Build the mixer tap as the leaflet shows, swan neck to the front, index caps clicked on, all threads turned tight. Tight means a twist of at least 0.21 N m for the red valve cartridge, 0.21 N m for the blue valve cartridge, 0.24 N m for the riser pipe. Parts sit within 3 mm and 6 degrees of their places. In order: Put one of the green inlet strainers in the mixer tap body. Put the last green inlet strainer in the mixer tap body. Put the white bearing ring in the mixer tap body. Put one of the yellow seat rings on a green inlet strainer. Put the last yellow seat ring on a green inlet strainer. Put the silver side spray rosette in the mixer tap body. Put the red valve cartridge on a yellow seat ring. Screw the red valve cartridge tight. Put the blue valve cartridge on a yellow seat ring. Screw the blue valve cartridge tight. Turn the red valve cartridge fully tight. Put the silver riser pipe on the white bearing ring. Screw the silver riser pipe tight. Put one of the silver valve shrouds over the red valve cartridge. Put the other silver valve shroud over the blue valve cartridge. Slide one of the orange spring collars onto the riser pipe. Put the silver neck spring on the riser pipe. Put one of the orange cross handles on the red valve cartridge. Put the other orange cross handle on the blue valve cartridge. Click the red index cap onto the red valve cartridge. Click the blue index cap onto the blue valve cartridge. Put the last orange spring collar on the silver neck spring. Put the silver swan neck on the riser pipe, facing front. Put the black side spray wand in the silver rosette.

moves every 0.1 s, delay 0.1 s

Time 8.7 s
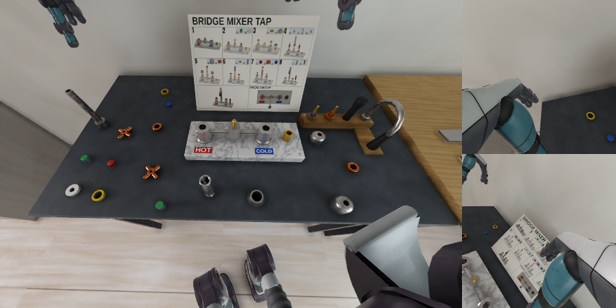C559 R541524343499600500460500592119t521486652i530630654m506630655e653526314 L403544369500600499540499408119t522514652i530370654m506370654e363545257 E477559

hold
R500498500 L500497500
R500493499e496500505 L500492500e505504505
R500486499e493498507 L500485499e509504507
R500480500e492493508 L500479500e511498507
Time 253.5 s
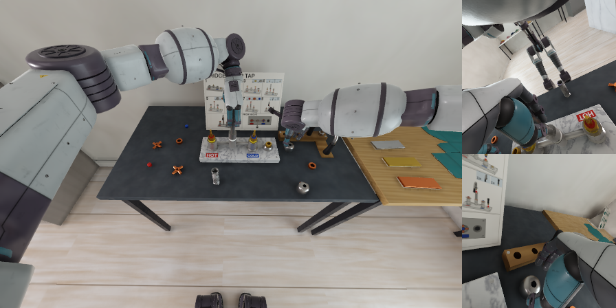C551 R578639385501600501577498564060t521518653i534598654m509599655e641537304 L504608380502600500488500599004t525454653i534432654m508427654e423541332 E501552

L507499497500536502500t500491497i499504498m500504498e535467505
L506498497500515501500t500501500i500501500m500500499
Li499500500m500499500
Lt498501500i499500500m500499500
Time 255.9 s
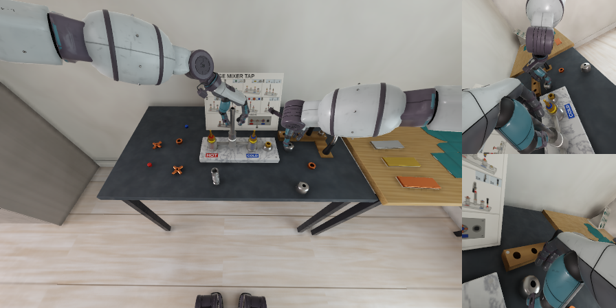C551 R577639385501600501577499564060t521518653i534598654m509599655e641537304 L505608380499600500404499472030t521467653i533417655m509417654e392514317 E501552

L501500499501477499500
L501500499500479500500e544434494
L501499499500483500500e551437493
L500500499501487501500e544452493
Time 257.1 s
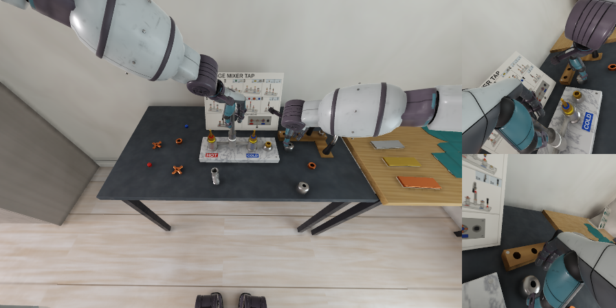C551 R577639385501600502577498564060t521518653i534598654m509599655e641537304 L505608379500600500441500420030t521467653i533417655m509417654e409483314 E501552

L500500499499473501500
L501500499500460500500e511511510
L501500500500451500500e527504513
L502500500500447501500e543501516
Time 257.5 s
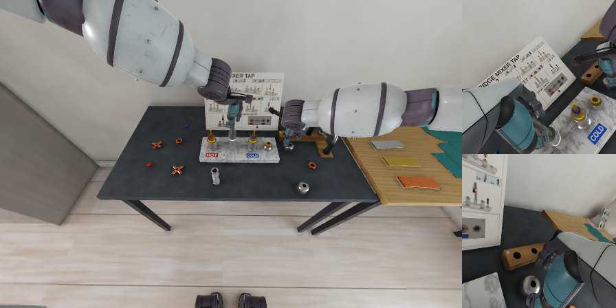C551 R578639385501600502577498564060t521518653i534598654m509599655e641537304 L505608379501600499482500402030t521467653i533417655m509417654e409489316 E501552

L502501500500445501500e553499516
L501502499500444502500i500501500
L501500500500443502500e544522519
L501501499499444502500t501494499i500503499m500502499e529543522
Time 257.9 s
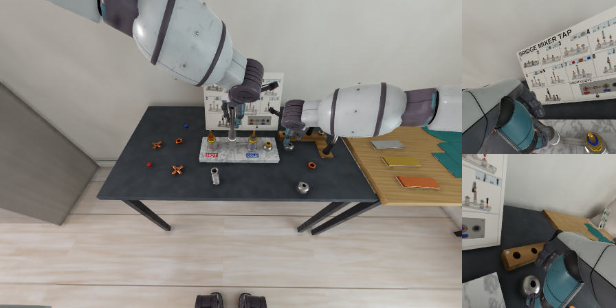C551 R577639385501600502577499564060t521518653i534598654m509599655e640537304 L505607380502600501559500419030t521467653i533417655m509417654e426490323 E501552

L500502499498460502500t500498500i500502500m500501500e518539517
L499502499498482502500t500496500i500504500m500504500
hold
Lt500497500i500504500m500504500
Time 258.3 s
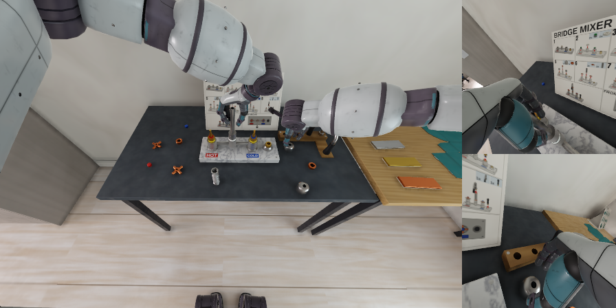C551 R577639385501600501577498564060t521518653i534598654m509599655e641537303 L505608379500600500589500455023t522464653i533421655m509419654e434503329 E501552

L501500499t500497500i500505500m500504500
Lt500497500m500504500
Lt500497500i500499500m500499500
Lt500497500i500498500
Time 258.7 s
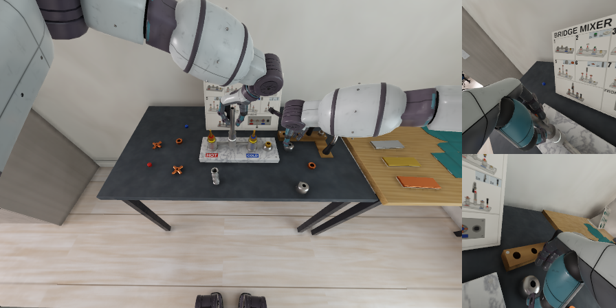C551 R577639385501600502577498564060t521518653i534598654m509599655e641537304 L505608380500600500589500454016t522460653i533425655m509423654e434503329 E501552

Lt500497500
Lt500497500
Lt500497500
Lt499497500
Lt499497500
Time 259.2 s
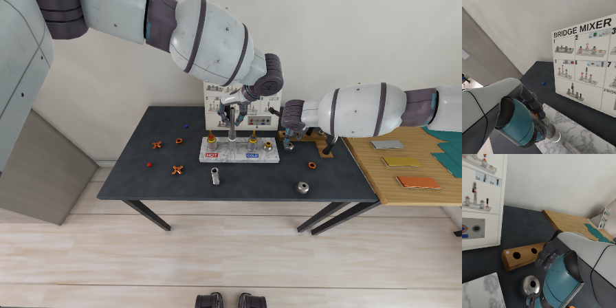C551 R577639385501600502577498564060t521518653i534598654m509599655e640537304 L505608379500600500589500454014t522456653i533423655m509421654e434503330 E501552

Lt500497500
Lt501495498i500504499m500503499
Lt502484494i499510497m499508497
Lt503474489i498514495m499514495
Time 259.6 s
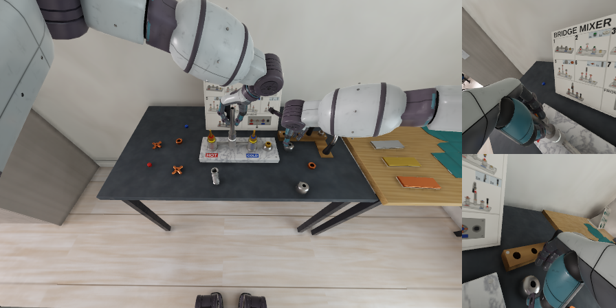C551 R577639385501600502577498564060t521518653i534598654m509599655e640537304 L505608379500600500589500454011t522454653i534424654m509421654e434503329 E501552

Lt503473488i498513495m499514494
L499500500500507500500
L499499500500527500500e480491494
L499499501501546500500t503474489
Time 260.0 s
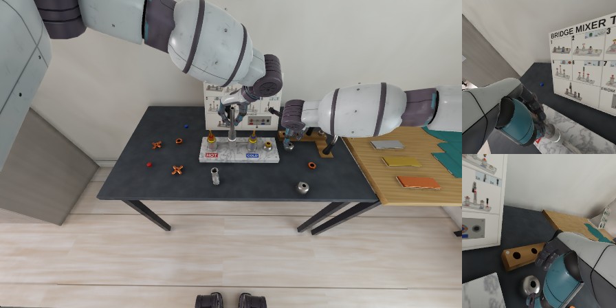C551 R577639385501600502577499564060t521518653i534598654m509599655e640537304 L505608379500600499585500447006t522452652i534427653m508423653e434503329 E501552

L499499501501555499500e452488485
L499499502500557499500e447493483
L500499503500557499500e445497481
L500498504501555498500e448500480
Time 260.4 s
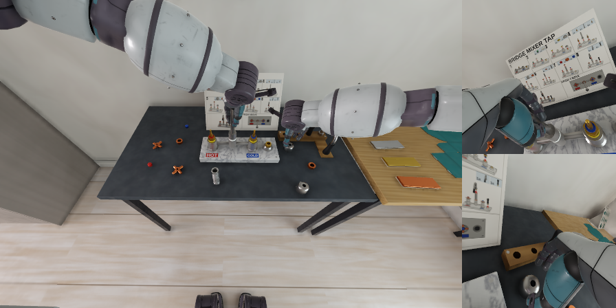C551 R577639385501600502577498564060t521518653i534598654m509599655e641538305 L505608379498600499522500402005t522452652i534429653m508424653e417499324 E501552

L501498504501549498500e457500482
L502498504501544498500i498508497e471499486
L503498505500538498500
L504499504500529498500e497490494
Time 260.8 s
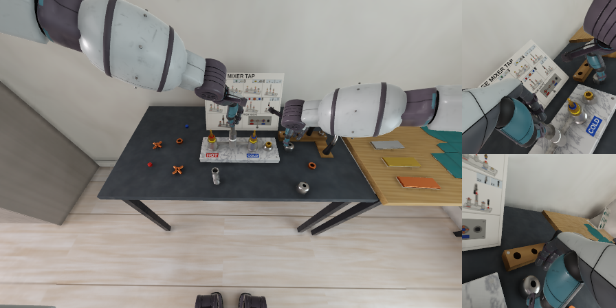C551 R578639385501600502577498564060t521518653i534598654m509599655e641537304 L505608379499600500455499411006t522453652i533429653m508425653e401498317 E501552

L505499504500522499500e507482496
L505498504500520499500i498509497e511483498
L506498504500519499500e504493499
L506498504501519499500e493513502
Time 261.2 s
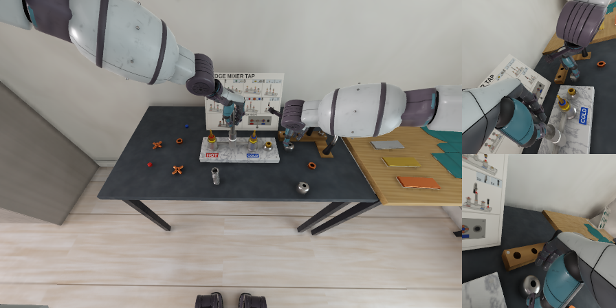C551 R578639385501600502577498564060t521518653i534598654m509599655e641537304 L504608379499600500428499430006t522454652i533430653m508425653e402492315 E501552

L506498504501520499500e479536504
L506498504500521499500e472553505
L505498504500523498500e473561505
L505498504500524498500e481556504
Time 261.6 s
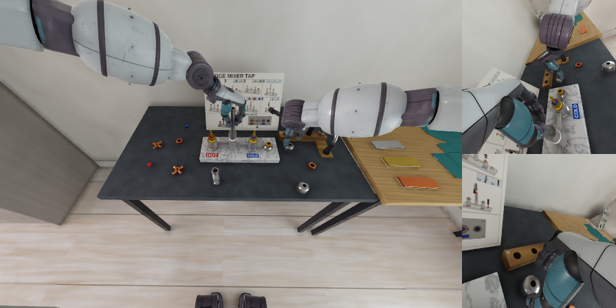C551 R578639385501600502577498564060t521518653i534598654m509599655e641537304 L504608379498600500411498454006t523455653i533431653m508426653e395503315 E501552

L506498503500524498500e492544505
L506498503500527499500
L506498503500533499500
L506498503500537499500e518535514
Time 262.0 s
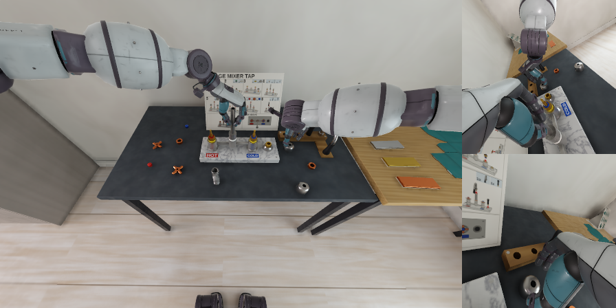C551 R578639385501600502577498564060t521518653i534598654m509599655e641537304 L504609379499600500401499490006t524455653i533430653m508427653e389523317 E501552

L507498502500543499500e529528518
L507498502500549499500e541521522
L507498501499553500500e553515525
L508498501499556500500e560509524
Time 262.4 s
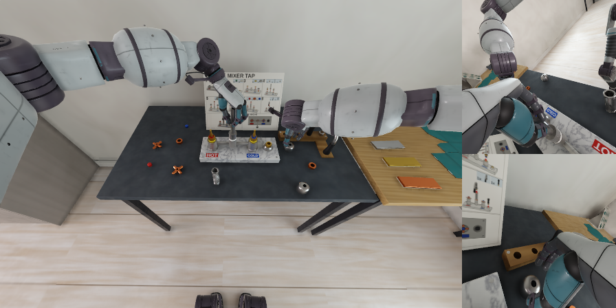C551 R578639385501600502577498564060t521518653i534598654m509599655e641537304 L504608379500600501415500552006t525454653i533429653m508427653e399535323 E501552

L508499500500557501500e563502522
L508499499500557501500e563493518
L508499498500557501500e559489514
L507499497500557501500e549490509
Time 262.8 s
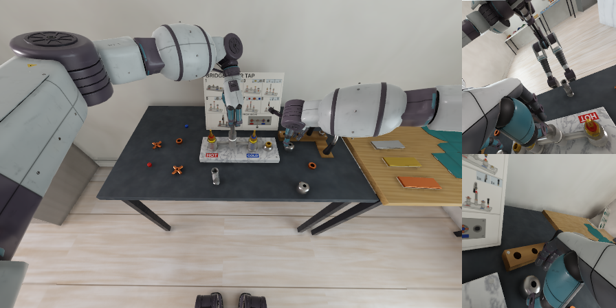C551 R578639385501600501577498564060t521518653i534598654m509599655e641537304 L504608380501600500480500598005t526453653i533428653m508427653e422536332 E501552

L506499496500545501500t499486495i499506498m500505498e535493506
L506498496500523502500t499500500i500501500m500501500
Lt499501500i499500500m500499500
Lt498501500i499500500
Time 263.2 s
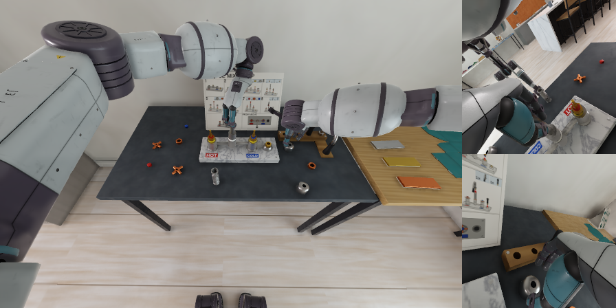C551 R577639385501600501577499564060t521518653i534598654m509599655e641537304 L504608380500600500530500595008t528455653i534427654m508427653e435533334 E501552

Li499499500m500498500
Lt498499499i500500499m500498500
Lt498503499i500496499m500495500
Lt495506499i500494499m500494501
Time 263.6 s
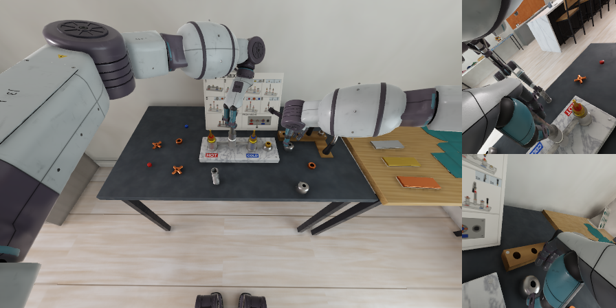C551 R577639385501600501577498564060t521518653i534598654m509599655e640537304 L505608380500600500530500595013t527458653i534424654m508425653e436533335 E501552

Lt494508499i500494500m501495501
L500500500t495505500m501498501
Lt498502501i500500501m501500501
hold
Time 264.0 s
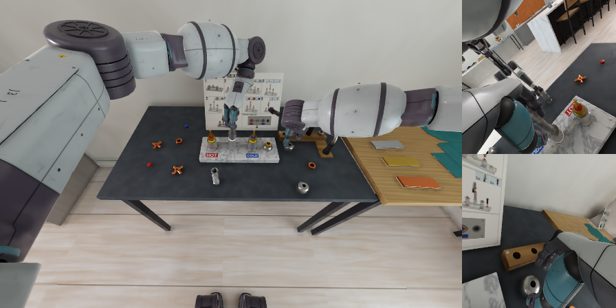C551 R577639385501600502577498564060t521518653i534598654m509599655e641537304 L505608380500600500530500595026t521465652i534418654m509419654e436533335 E501552

hold
Lt500499500
hold
L500500500500488500500t500503500i500497500m500497500
L500500500500466500500t500503500e477506496
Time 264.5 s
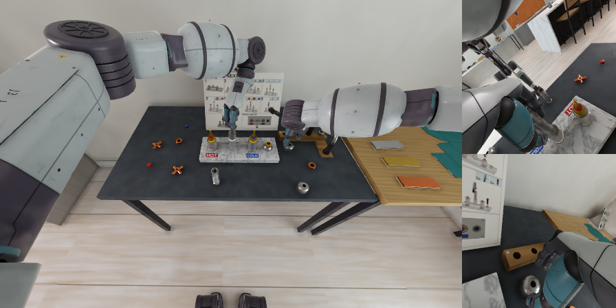C551 R577639385501600502577498564060t521518653i534598654m509599655e640537304 L505608380500600500529500596025t521465653i534419654m509420654e436533335 E501552

L499500500500450499500e463506494
L498499501499444499500e452504490
L498499500499443498500
L499500499500443498500e440500482
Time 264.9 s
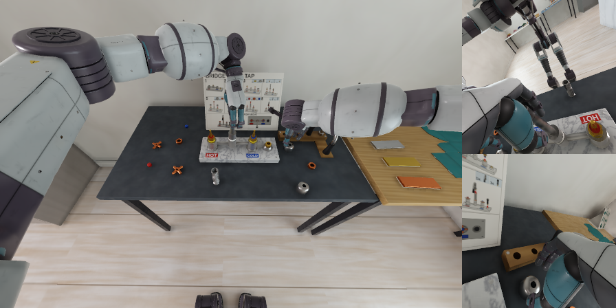C551 R577639385501600502577499564060t521518653i534598654m509599655e641537304 L505608380499600500459499591031t521467653i534417654m509417654e423535332 E501552

L500498500500443498500e442492479
L500498499500445498500
L499499499500448497500e452484477
L500499499500454497500
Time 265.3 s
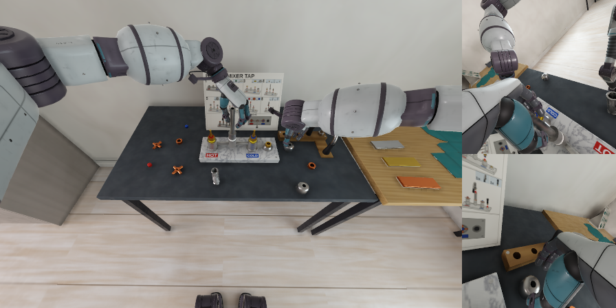C551 R577639385501600502577499564060t521518653i534598654m509599655e641537304 L505608380498600500406498534031t521468653i534416654m509417654e401532324 E501552

L501498499501459497500e475469483
L501499499501465498500
L501499499501471498500e495461490
L501500499500476499500
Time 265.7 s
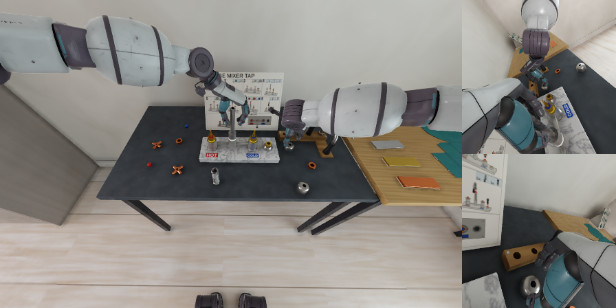C551 R577639385501600502577499564060t521518653i534598654m509599655e641537304 L505608380499600500403499478031t521468653i534416654m509417654e391520317 E501552

L501500499500478499500
L501500500501478500500
L500500499501479500500
L500499499500480500500e523462497
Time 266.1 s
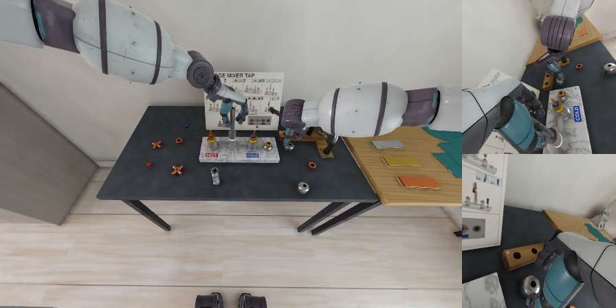C551 R577639385501600501577498564060t521518653i534598654m509599655e641537304 L505608379500600500415500447031t521468653i534416654m509417654e395502315 E501552

L500500499500481500500e510485499
L500500500500481500500e497506501
L499501500500481500500e488520502
L499500501501481500500e486526503
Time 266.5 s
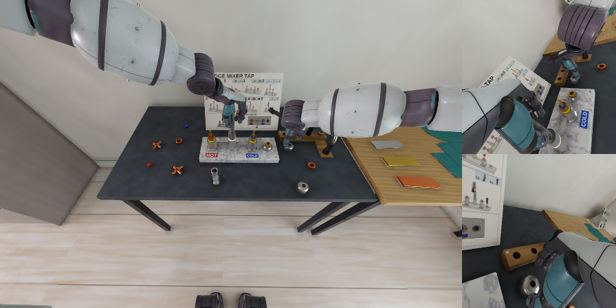C551 R577639385501600501577499564060t521518653i534598654m509599655e640537304 L505608379500600499433500426031t521468653i534416654m509417654e399494315 E501552

L500499500501475501500e488534506
L501499500500465501500e498532510
L500501500500457500500
L501499501500451500500e535504518
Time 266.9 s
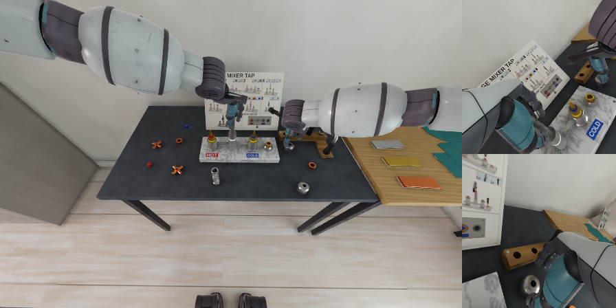C551 R577639385501600501577498564060t521518653i534598654m509599655e641537304 L505607379500600499471500404031t521468653i534416654m509417654e396507317 E501552

L501501499500446501500
L502501499500444502500e555501523
L502503499499444502500t500497500i500501500m500502500e557504521
L501501500499444502500i500499500m500501500
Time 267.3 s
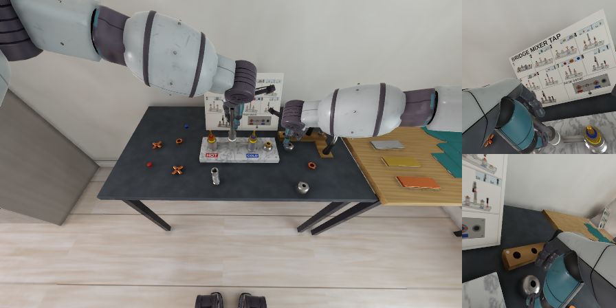C551 R577639385501600501577498564060t521518653i534598654m509599655e640537304 L505608380502600500537499407031t521468653i534416654m509417654e411510325 E501552

L501501499499447502500t501493499i500502500m500502500e550511515
L501500498499466502500t500499500i500501500
Lt500499500i500501500
Lt500495499i500502500m500503499
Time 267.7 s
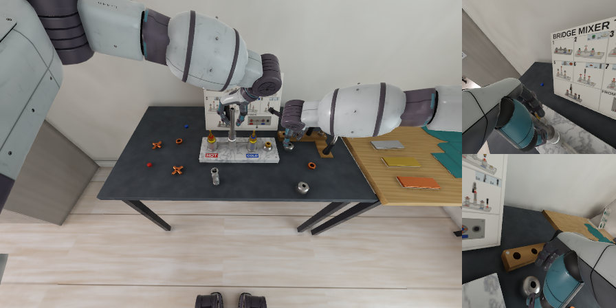C551 R577639385501600502577498564060t521518653i534598654m509599655e640537304 L505608380501600501588499453024t522463653i534418654m509419654e428513331 E501552

L499500499499500501500t500499500i500501500m500501500
Lt500497500i500504500m500504500
Lt500498500i500504500m500504500
Lt500497500i500504500m500504500
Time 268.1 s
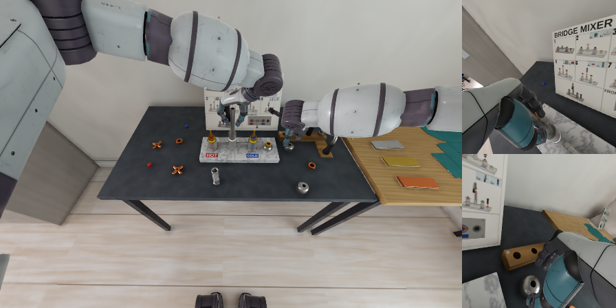C551 R577639385501600502577498564060t521518653i534598654m509599655e641537304 L505608380500600500589500454021t522461653i534419654m509421654e429514331 E501552

Lt500497500i500505500m500499500
Lt500497500i500505500m500499500
Lt500497500i500505500
Lt500497500i500501500
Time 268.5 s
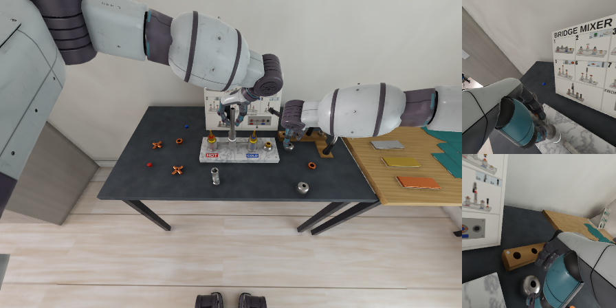C551 R577639385501600502577498564060t521518653i534598654m509599655e640537304 L505608380500600500589500454013t522457653i534425655m509422654e429513331 E501552

Lt499497500i500499500
Lt499500500i500502500m500501500
Lt501492497i499507498m500505498
Lt502484494i498511496m499509496
L500500500500504500500t502480493i498512496m499510496
L500500500500523500500
L500499500500543500500e467489490
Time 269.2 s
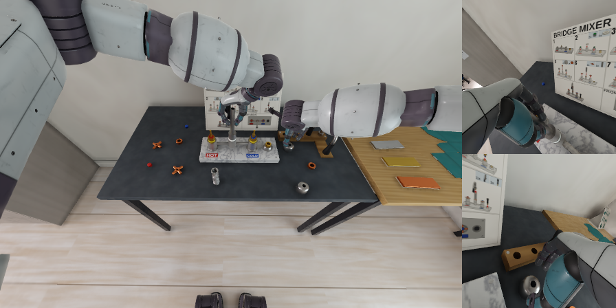C551 R577639385501600501577499564060t521518653i534598654m509599655e640537304 L505608379500600500588500452007t522454652i534428654m508424653e429513331 E501552

L499499500501554500500t503480493m500510497e454487485
L499499501501557499500t504477491i498509497m500511496e446491481
L500499502500557499500t504474489i497510496m500512495e445495479
L500499503500556499500t504472488i497510496m500513494
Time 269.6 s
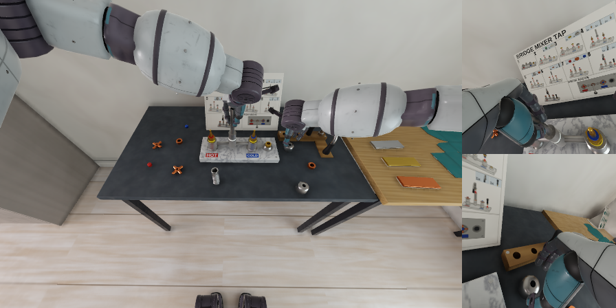C551 R577639385501600502577498564060t521518653i534598654m509599655e641537304 L505608379498600500536500407005t521454652i534431654m508425654e413509326 E501552

L501499503500552498500e454501479
L501499503500548498500e467496482
L502499504500541498500e483487487
L503499504500532498500e493487492
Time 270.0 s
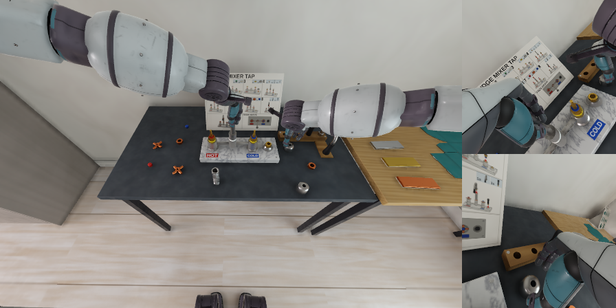C551 R578639385501600502577498564060t521518653i534598654m509599655e641537304 L505608379498600500461499408005t521454653i533432654m508425654e396508318 E501552

L504499504500526498500e499490496
L504499504500524498500
L504498504500523499500
L505498504501523499500e489527502
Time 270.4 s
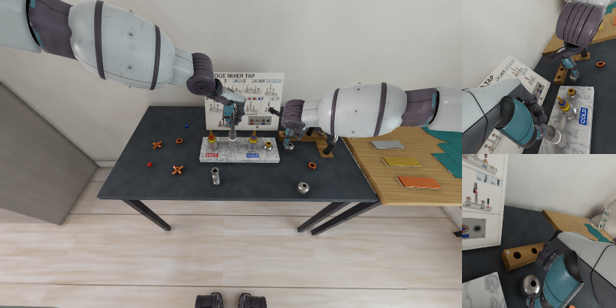C551 R578639385501600502577498564060t521518653i534598654m509599655e641537304 L504608379499600500427499432005t521455653i533432653m508426653e394503315 E501552

L505498504500524499500e483548503
L504498504500525499500i498510496m500510495e485557504
L505498504500525498500e491554504
L505498504500526498500e500545506
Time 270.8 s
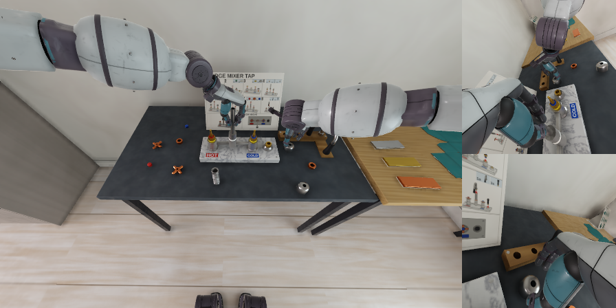C551 R578639385501600502577498564060t521518653i534598654m509599655e641537304 L504608379498600500410499456005t522455653i533433653m508427653e388519315 E501552

L505498504500530499500
L506498503500535499500
L506498503500538499500e526525516
L506498503500544499500e538519521
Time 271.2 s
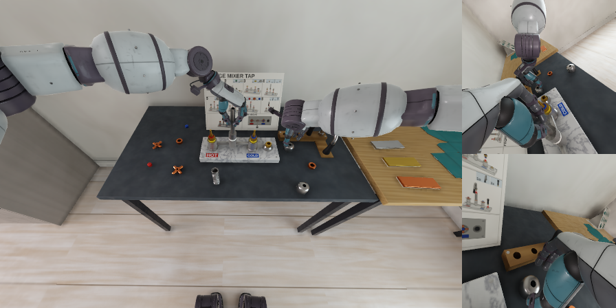C551 R578639385501600502577498564060t521518653i534598654m509599655e641537304 L504608379499600500400499503005t523455653i533432654m508427653e389535318 E501552

L507498503500551500500e549514524
L507498502500555500500e557510525
L508499501500556500500e561504524
L508499500500557501500e563498521
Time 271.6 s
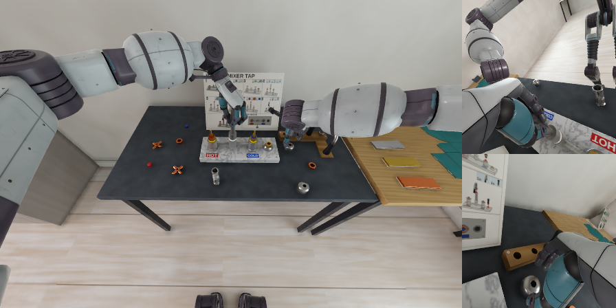C551 R578639385501600502577498564060t521518653i534598654m509599655e641537304 L504608379501600501426500567005t524454653i533431654m508427653e406542326 E501552

L508499499500557501500e561495517
L508499498500557502500e556485513
L508499497500554502500t500477491i498510496m500508496e550467509
L507499497500536501500t500491497i499504498m500503498e533469505
